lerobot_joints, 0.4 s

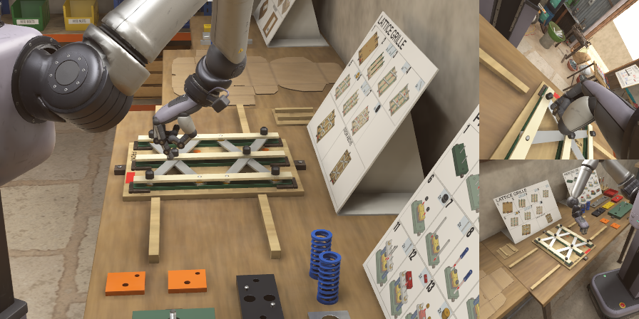R joints 141 26 10 115 9 -45 -124, 373 -109 79, 0 0 -100, -37 93 0, 0, tips 18 37 67, 14 42 105, 5 36 62, -8 33 56. Torso joints 728. Base. Camera -737 -766 628, 83 39 -40, 43 -90 1
{"j1.pos": 140.8, "j2.pos": 26.1, "j3.pos": 9.7, "j4.pos": 114.9, "j5.pos": 8.7, "j6.pos": -44.7, "j7.pos": -123.9, "grip.pos": 0, "thumb_x.pos": 18.2, "thumb_y.pos": 37.3, "thumb_z.pos": 67.5, "index_x.pos": 14.4, "index_y.pos": 42.1, "index_z.pos": 105.0, "middle_x.pos": 5.2, "middle_y.pos": 36.5, "middle_z.pos": 62.4, "ring_x.pos": -8.2, "ring_y.pos": 33.3, "ring_z.pos": 56.0, "t1.pos": 728.1, "forward.pos": 0.0, "left.pos": 0.0, "turn_left.pos": 0.0}

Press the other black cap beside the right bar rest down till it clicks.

{"j1.pos": 141.6, "j2.pos": 33.7, "j3.pos": -1.1, "j4.pos": 103.8, "j5.pos": 12.4, "j6.pos": -47.5, "j7.pos": -121.1, "grip.pos": 0, "thumb_x.pos": 18.1, "thumb_y.pos": 37.4, "thumb_z.pos": 67.6, "index_x.pos": 14.5, "index_y.pos": 39.9, "index_z.pos": 104.7, "middle_x.pos": 5.6, "middle_y.pos": 36.4, "middle_z.pos": 62.2, "ring_x.pos": -8.3, "ring_y.pos": 33.6, "ring_z.pos": 56.3, "t1.pos": 728.1, "forward.pos": 0.1, "left.pos": 0.0, "turn_left.pos": 0.0}
